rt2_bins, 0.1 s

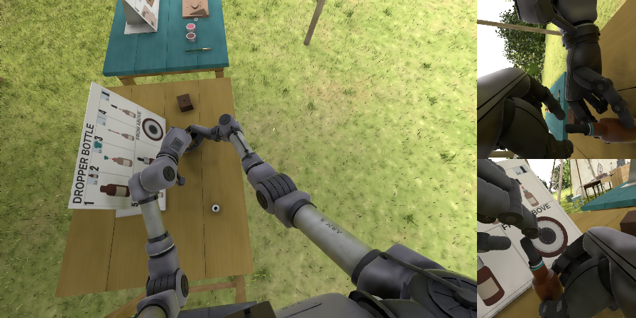R 604 106 40, -27 82 -50, 91 38 14, 27, tips 15 23 125, 22 66 126, 5 64 125, -11 40 59, -27 37 54. L 593 112 125, 69 25 -68, -52 83 -21, 15, tips 15 -25 125, 22 -67 126, 5 -43 74, -11 -40 66, -27 -38 59. Base. Camera 214 -16 747, 35 -10 -93, -28 -96 0

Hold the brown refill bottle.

0 128 128 128 128 128 128 221 128 128 128 128 128 128 128 128 128 128 128 128 128 129 127 127 131 129 126 135 127 215 128 128 128 128 128 128 128 128 128 128 128 128 128 128 128 128 128 128
